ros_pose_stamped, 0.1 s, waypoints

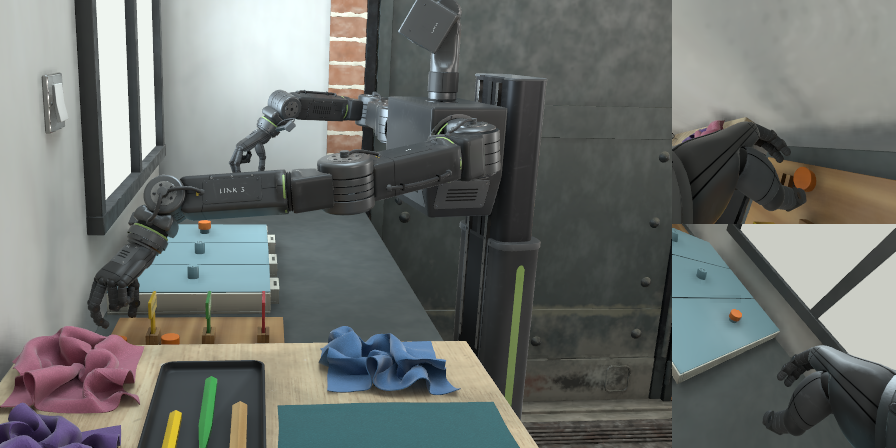R 410 -399 152, 0 1 -100, 99 10 0, 39, tips 13 13 104, 20 65 105, 6 66 105, -9 34 55, -18 33 50. L 733 332 63, 0 0 -100, -81 -58 0, 42, tips 13 -12 105, 20 -66 105, 6 -66 105, -8 -34 55, -18 -33 50. Base. Camera 695 1467 501, -26 -93 -25, -96 26 3
right_pose: {position: {x: 0.4101, y: -0.3987, z: 0.1523}, orientation: {x: -0.670, y: -0.742, z: -0.003, w: 0.001}}
right_gripper: {position: 0.0394}
right_thumb: {thumb_x: 0.0129, thumb_y: 0.0135, thumb_z: 0.1044}
right_index: {index_x: 0.0200, index_y: 0.0653, index_z: 0.1055}
right_middle: {middle_x: 0.0057, middle_y: 0.0657, middle_z: 0.1052}
right_ring: {ring_x: -0.0087, ring_y: 0.0339, ring_z: 0.0552}
right_little: {little_x: -0.0182, little_y: 0.0330, little_z: 0.0497}
left_pose: {position: {x: 0.7327, y: 0.3323, z: 0.0630}, orientation: {x: 0.890, y: -0.456, z: 0.001, w: 0.000}}
left_gripper: {position: 0.0416}
left_thumb: {thumb_x: 0.0129, thumb_y: -0.0119, thumb_z: 0.1050}
left_index: {index_x: 0.0203, index_y: -0.0663, index_z: 0.1054}
left_middle: {middle_x: 0.0056, middle_y: -0.0658, middle_z: 0.1053}
left_ring: {ring_x: -0.0083, ring_y: -0.0341, ring_z: 0.0551}
left_little: {little_x: -0.0182, little_y: -0.0329, little_z: 0.0503}
base: {forward: 0.0000, left: 0.0000, turn_left: 0.000}

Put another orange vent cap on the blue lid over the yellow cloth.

right_pose: {position: {x: 0.4101, y: -0.3985, z: 0.1523}, orientation: {x: -0.667, y: -0.745, z: -0.001, w: 0.000}}
right_gripper: {position: 0.0389}
right_thumb: {thumb_x: 0.0130, thumb_y: 0.0133, thumb_z: 0.1044}
right_index: {index_x: 0.0199, index_y: 0.0643, index_z: 0.1055}
right_ring: {ring_x: -0.0088, ring_y: 0.0338, ring_z: 0.0552}
right_little: {little_x: -0.0180, little_y: 0.0330, little_z: 0.0494}
left_pose: {position: {x: 0.7323, y: 0.3332, z: 0.0461}, orientation: {x: 0.890, y: -0.457, z: 0.001, w: 0.000}}
left_gripper: {position: 0.0419}
left_thumb: {thumb_x: 0.0121, thumb_y: -0.0113, thumb_z: 0.1050}
left_index: {index_x: 0.0203, index_y: -0.0665, index_z: 0.1054}
left_middle: {middle_x: 0.0056, middle_y: -0.0664, middle_z: 0.1053}
left_ring: {ring_x: -0.0083, ring_y: -0.0341, ring_z: 0.0549}
left_little: {little_x: -0.0180, little_y: -0.0329, little_z: 0.0504}
base: {forward: -0.0001, left: 0.0000, turn_left: 0.000}
